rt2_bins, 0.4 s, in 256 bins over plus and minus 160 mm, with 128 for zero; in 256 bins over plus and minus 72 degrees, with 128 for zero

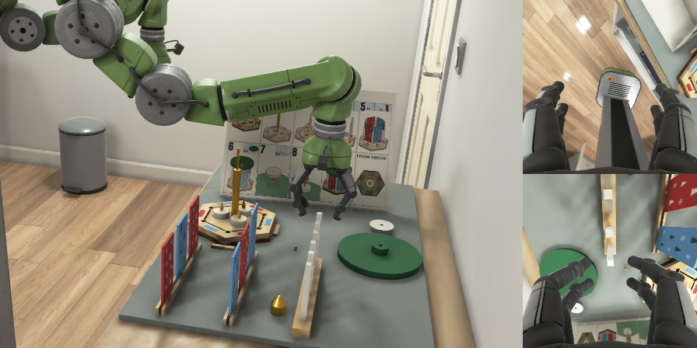R 480 -405 148, 0 0 -100, -77 64 0, 51, tips 18 -33 146, 18 34 147, -18 34 146, -18 -34 146. L 346 171 221, 0 0 -100, 20 -98 0, 126, tips 18 74 147, 18 -74 147, -18 -74 147, -18 74 147. Base. Camera -198 -1298 657, 48 80 -37, 87 -49 7

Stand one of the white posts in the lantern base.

0 128 129 121 128 128 128 170 128 131 128 128 124 128 128 124 128 128 132 128 128 128 128 128 128 128 0 128 128 128 128 128 128 128 128 128 128 128 128 128 128 128
